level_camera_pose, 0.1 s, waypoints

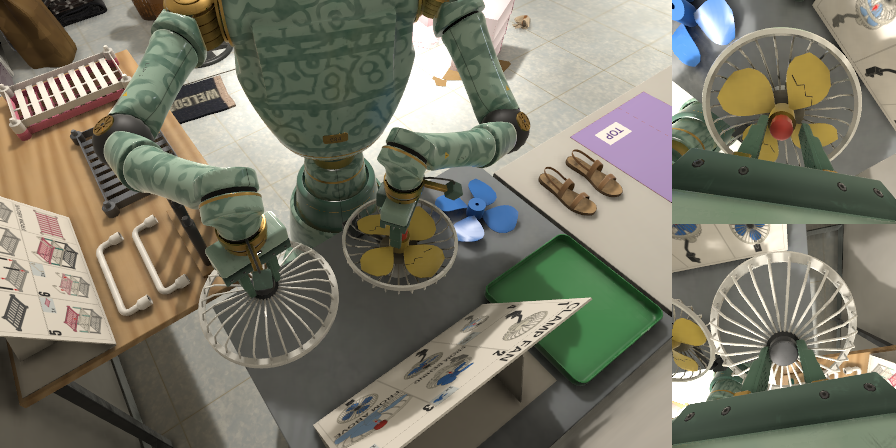R -163 628 368, 0 100 0, -79 0 -61, 36. L 78 715 520, 0 100 1, -39 1 -92, 44. Base. Camera 875, -5 79 61, 100 7 0
R459657342500600500421500439036 L519679380500600501461501408044 B500500500

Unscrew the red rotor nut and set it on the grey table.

R459657342499600500421499439026 L519679380501600500461500408004
